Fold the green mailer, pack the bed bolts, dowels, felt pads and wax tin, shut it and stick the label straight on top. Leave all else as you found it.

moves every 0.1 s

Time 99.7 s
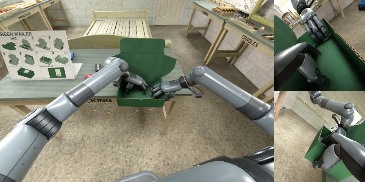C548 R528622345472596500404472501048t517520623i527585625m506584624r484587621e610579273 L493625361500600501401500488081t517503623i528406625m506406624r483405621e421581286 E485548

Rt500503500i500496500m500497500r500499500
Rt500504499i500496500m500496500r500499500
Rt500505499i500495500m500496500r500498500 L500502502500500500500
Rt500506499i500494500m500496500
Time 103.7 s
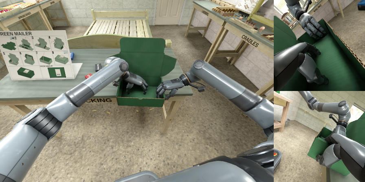C548 R532622345468592477405467502008t516540621i525565624m506564623r486563620e607580280 L493624361500600501401500488080t515502623i528405625m506405624r483405621e421581286 E485548

R501499503494498502500
hold
hold
R501499502497500502500t505522490i499488496m500495499
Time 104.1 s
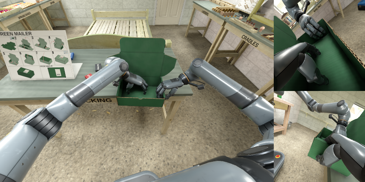C548 R532622345468591473405468501007t515540621i525564624m506563623r486562620e605581281 L493624361500600501401500488080t515502623i528405625m506405624r483405621e421581286 E485548

R501500503494500500500
R501502503491499498500
R501503504490498497500
R501504504489498496500
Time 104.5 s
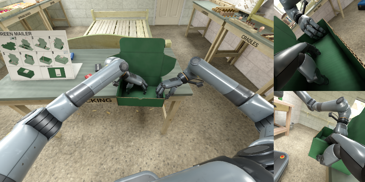C548 R532623345472590467404471502004t515542621i525564624m506562623r486561619e604580285 L493624361500600502401500488080t515502623i528405625m506405624r483405621e421581286 E485548

R501509503486497496500t506520491i499487496m500494498
R502513503484497497500
R502514502488498498500
Rt505521490i499485495m500493498
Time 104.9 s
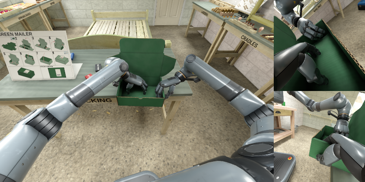C548 R532623346478587455403476501004t516543621i525564624m506562623r486561619e600581291 L493624361500600502401500488080t514501623i528405625m506404624r483405621e421581287 E485548

L497517501497500500500
R501514501 L496516501
R501513501491500499500 L496513501
R501509501494500499500 L496496501t503500501i500499501m500500501r500499500
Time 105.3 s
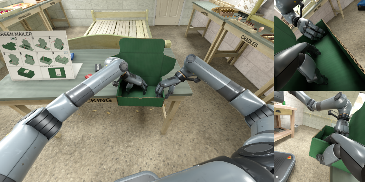C548 R532623346478587457403476500004t516543621i525564624m506562624r486561619e600581291 L493624361500600501401500488080t515501623i528406625m506403624r483405621e421581287 E485548

R500505500496500500500 L496476501t503502500i500498500m500499501r500498500
R500504499496500500500 L499458502t501503500i500498500m500499500r500498500
L499452500r500498500
L490456497500499499500i500499500m500499500
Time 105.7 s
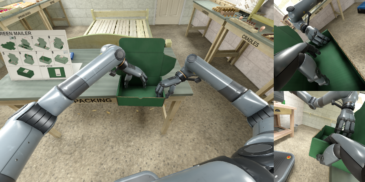C548 R532623345478588457403476500004t516543621i525564624m506562624r486562619e601581289 L492607359500600500401500488085t517504624i528403625m506403624r483403621e418576287 E485548

L478464495500499498500
L464479493500498497500e470497488
R498504500496501500500 L456491490500497496500
R488505509496505500500 L453498488500497496500
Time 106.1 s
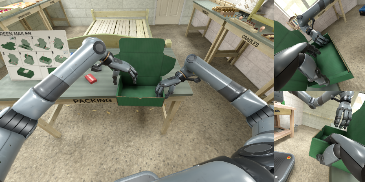C548 R531623346478587457403476502004t516543621i525564624m506562624r486562619e600581289 L476599355505600501401505484085t517504624i528403625m506402625r483402621e407575283 E485548

R477505518496509500500 L453500488500497496500
R472505523496511500500 L453501489500497496500
R471505524497511500500 L453501490500497496500
R471505524497512500500e485504514 L453500489500498497500
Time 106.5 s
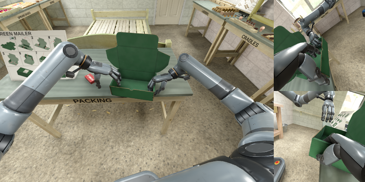C548 R519623356471588461404476517004t516543621i525564624m506562624r486562619e595583293 L456598350511599502403511480085t517504624i528403625m506402625r483402621e394578271 E485548

R471504524496512500500 L456500489500498497500
R471504524496512501500 L473501494
R471505524497512501500 L491501499499499499500
R471505524497512501500 L500501501
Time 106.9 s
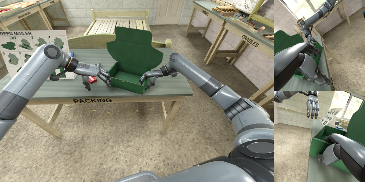C548 R508623366465587466408476532004t516543621i525564624m506562624r486562619e589585299 L447598348514599503403514479085t517504624i528403625m506402625r483402621e388579264 E485548

R471505524497512501500
R470505523497512501500
R471505522497511501500
R478505517497508501500
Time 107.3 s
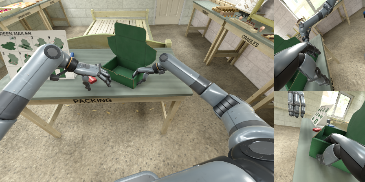C548 R495623377459587473416476548004t516543621i525564624m506562624r486562619e581586304 L447598347514599503403514478085t517504624i528403625m506402625r483402621e388579264 E485548

R486505511497506501500
R493505504
hold
R499505499
hold
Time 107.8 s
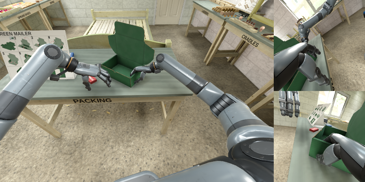C548 R492623379458587475418476552004t516543621i525564624m506562624r486562619e579586305 L447598347514599503403514478085t517504624i528403625m506402625r483402621e388579264 E485548

hold
hold
hold
L500500500
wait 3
R500504499t502511496i499492498m500496499
R500502499497500501500t500501500i500499500m500499500r500499500
R499495502498502498500t500499500i500501500m500501500r500501500
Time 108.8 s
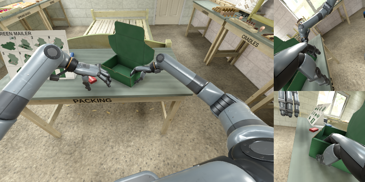C548 R492622379458587474418476553006t515541622i525565625m506563624r486562620e579586305 L447598347514599502403514478085t517504624i528403625m506402625r483402621e388579264 E485548

R498488504500503494500t500499500i500502500m500502500r500502500
R497483502505503491500t500499500i500502500m500502500r500503500e508484505
R498484499508503491500t500498500i500503500m500503500r500503500
R499489498506502494500t501485501i501508500m500508500r499509501
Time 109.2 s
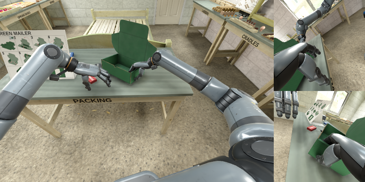C548 R491616380468593483418482555012t515539622i525568625m506566624r486565620e582580307 L447598347514599502403514478085t517504624i528403625m506402625r483402621e388579264 E485548

Rt501479502i501513500m500513500r499512501
Rt501481501i501510500m500510500r499512501
Rt500489501i500504500m500505500r499506500
Rt500495500i500499500r500502500
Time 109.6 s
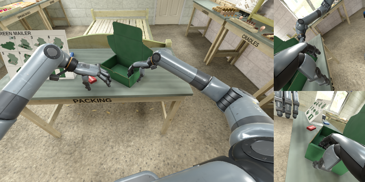C548 R491616380469594484418483555043t516519623i526579625m506577624r485578621e582580306 L447598347514599502403514478085t517504624i528403625m506402625r483402621e388579264 E485548

Rt500497500
R500500499
R500499498
R500498497
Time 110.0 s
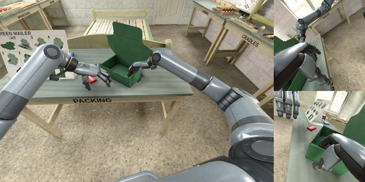C548 R491615380469594484418483555045t516516623i526578625m506577624r485578621e583580306 L447598347514599502403514478085t517504624i528403625m506402625r483402621e388579264 E485548

hold
hold
hold
hold
R500498500e500497500 L500498500e499495500
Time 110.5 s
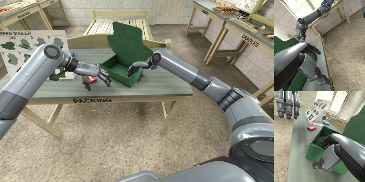C548 R491615379469594484418483555045t516516623i526578625m506577624r485578621e583580306 L447598347514599502403514478085t517504624i528403625m506402625r483402621e388579264 E485548

R500493500e500492500 L500493499e499490500
R500487500e500487500 L500487499e499486500
R500482499e500483500 L500482499e500482500
R500477499e500479500 L500477500e500478501
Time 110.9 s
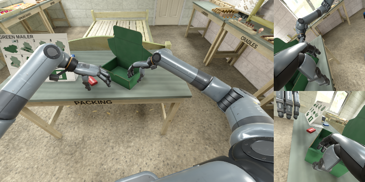C548 R491615379469594484418482555045t516516623i526578625m506577624r485578621e583581306 L447598347514599502403514478085t517504624i528403625m506402625r483402621e387580263 E485548

R500473500e500477500 L500473500e500476502
R500474500e500477501 L500475500e500477501
R500478500e500478500 L500478500e500479501
R500480500e500479500 L500480500e500480500
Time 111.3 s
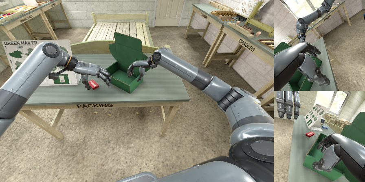C548 R491614379469594484418483555045t516516623i526578625m506577624r485578621e583579306 L447597347514599502403514478085t517504624i528403625m506402625r483402621e387578264 E485548

R500479500e500479500 L500479500e500479500
R500478500e500479500 L500478500e500479500
R500480500e500480500 L500480499e500480500
R500481500e500481500 L500482499e500480500
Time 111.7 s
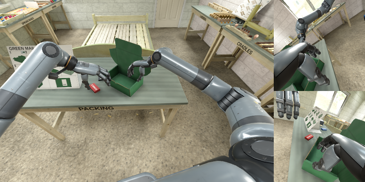C548 R491613379469594484418483555045t516516623i526578625m506577624r485578621e583580306 L447597347514599502403514478085t517504624i528403625m506402625r483402621e387579264 E485548

R500480500e500480500 L500481500e500480500
R500481500e500480500 L500480500e501480500
R500479499e500479500 L500478500e501479501
R500479499e500479500 L500479500e500478500
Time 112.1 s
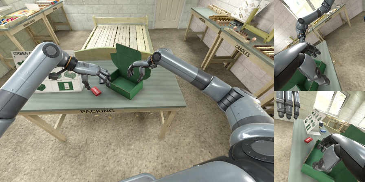C548 R491614379469594484418483555045t516516623i526578625m506577624r485578621e583579306 L447597347514599502403514478085t517504624i528403625m506402625r483402621e387578264 E485548

R501478500e500479500 L500478500e500478500
R500479500e500479500 L500479499e500479500
R500479500e500479500 L500479500e500479500
R500479500e500479500 L500479500e500479500
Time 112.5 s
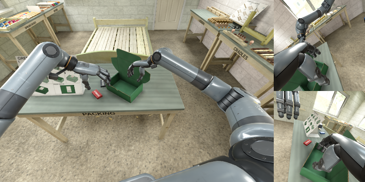C548 R491614379469594484418483555045t516516623i526578625m506577624r485578621e583579306 L447597347514599502403514478085t517504624i528403625m506402625r483402621e387578264 E485548

R500480500e500479500 L500480500e500479500
R500484500e500481499 L500484499e500481499
R500489500e500485499 L500489500e501485499
R500495499 L500495500
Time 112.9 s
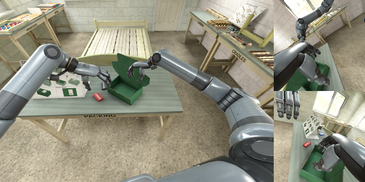C548 R491616379469594484418482555045t516516623i526578625m506577624r485578621e583580306 L447598347514599502403514478085t517504624i528403625m506402625r483402621e387579264 E485548

hold
hold
hold
hold
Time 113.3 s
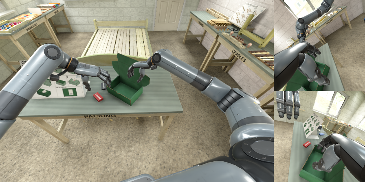C548 R491615379469594484418483555045t516516623i526578625m506577624r485578621e583580306 L447599347514599502403514478085t517504624i528403625m506402625r483402621e387579263 E485548

R518491487503497501500t500499500i500501500m500501500r500501500
R536484475506495502500t500493500i501506500m500507500r499507500
R544481469507494503500t500492500i501507500m500507500
R544480468506493503500
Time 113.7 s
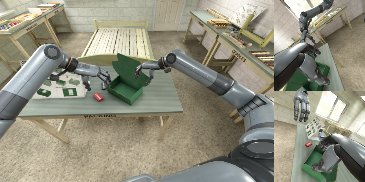C548 R505609370467594490415476547057t516510623i527584625m506584624r484584621e595577297 L447598347514599502403514478085t517504624i528403625m506402625r483402621e387579264 E485548

R543481469506493502500r500502500
R542482470506493502500
R541482469507493502500
R542481469507493502500
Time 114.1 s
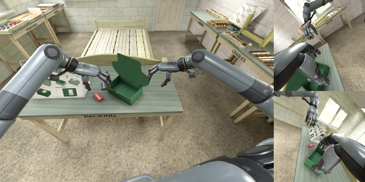C548 R524601357465594497412468536060t516508623i527585625m506585624r484585621e610570280 L447598347514599502403514478085t517504624i528403625m506402625r483402621e388579263 E485548

R543481469506493502500
R543481469506493502500
R543482469506493502500
R543482469506493502500
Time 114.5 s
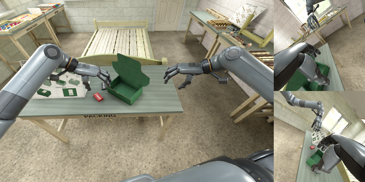C548 R542593344462592503411462524060t516508623i527585625m506585624r484585621e617569262 L447598347514599502403514478085t517504624i528403625m506402625r483402621e387579264 E485548

R543482469506493502500e502512462
R540483472506493502500
R525489482
R510496493
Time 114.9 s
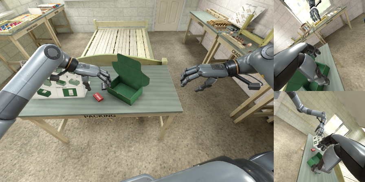C548 R555587335459591507410459515060t516508623i527585625m506585624r484585621e616575249 L447598347514599502403514478085t517504624i528403625m506402625r483402621e387579264 E485548

hold
L499500501
hold
hold
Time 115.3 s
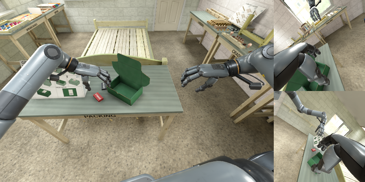C548 R555588335459591506410459515060t516508623i527585625m506585624r484585621e617575248 L447598347514599502403514478085t517504624i528403625m506402625r483402621e388579263 E485548

B500500503
R500500500 B500500513
B500500529
R498500501 L498500500 B500500545
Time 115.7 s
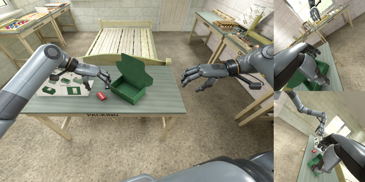C548 R555588335459591506410459515060t516508623i527585625m506585624r484585621e617575246 L446598347513599502403514478085t517504624i528403625m506402625r483402621e388579265 E485548

R497499501500499499500 B500500557
R497499500 L497500499 B500500565
B500500570
B500500574
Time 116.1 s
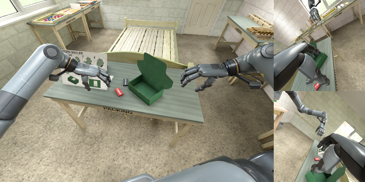C548 R555588335460591506410460514060t516508623i527585625m506585624r484585621e617574249 L446598347514599502403514478085t517504624i528403625m506402625r483402621e387579263 E485548

R500500500 L500500499 B500500574
B500500571
B500500565
B500500555
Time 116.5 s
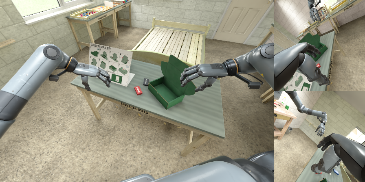C548 R555588335460592506410460514060t516508623i527585625m506585624r484585621e618574247 L446599347514599502403514478085t517504624i528403625m506402625r483402621e389579265 E485548

L501499500 B500500544
R502500499 L502499500 B500500530
B500500515
R503500499 L503500500 B502500503
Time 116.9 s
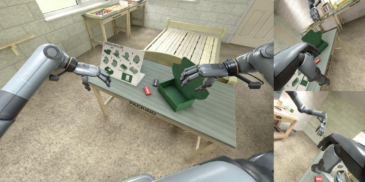C548 R555588335460592506410460514060t516508623i527585625m506585624r484585621e617574249 L447598347514599502403514478085t517504624i528403625m506402625r483402621e388579263 E485548

B508500498
L501500501 B516500498
B524500500
B532500500
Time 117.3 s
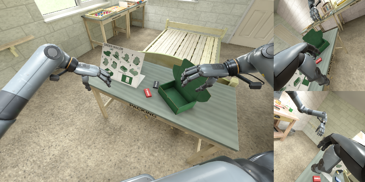C548 R555587335460591506410459514060t516508623i527585625m506585624r484585621e616575250 L447598347514599503403514478085t517504624i528403625m506402625r483402621e387579264 E485548

B540500501
B546500501
B551500501
B556500501
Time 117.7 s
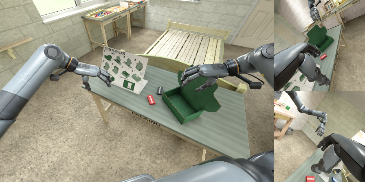C548 R555588335460591506410460514060t516508623i527585625m506585624r484585621e617575249 L447598347514599503403514478085t517504624i528403625m506402625r483402621e387579264 E485548

B562500501
B566500501
B569500500
B570500500
